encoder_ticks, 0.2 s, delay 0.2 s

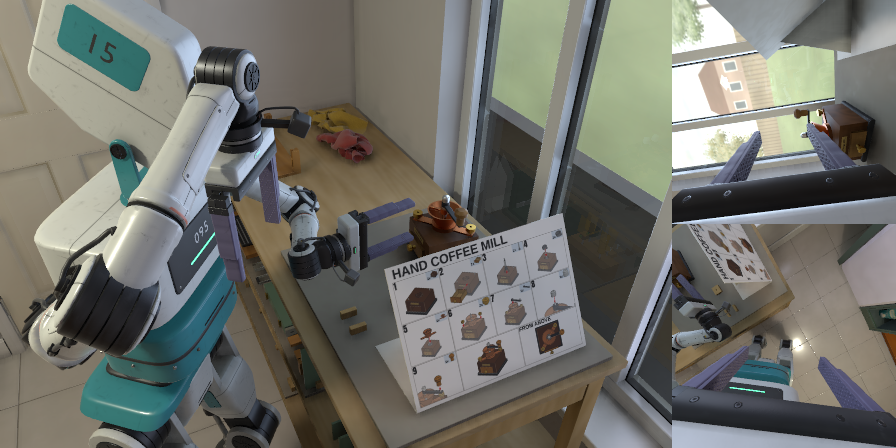R joints 133 23 -74 93 -45 115 -94, 294 -83 484, 0 0 -100, 0 -100 0, 128. L joints 23 41 -57 132 -55 -115 -17, 447 346 240, 69 72 0, 0 1 -100, 83. Torso joints 376. Base. Camera 615 -675 1001, -25 76 -60, 96 28 -4
3557,2315,1203,3107,1541,3358,979,128,2304,2512,1403,3555,1423,739,1856,83,376,0,0,2048

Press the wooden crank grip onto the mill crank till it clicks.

done
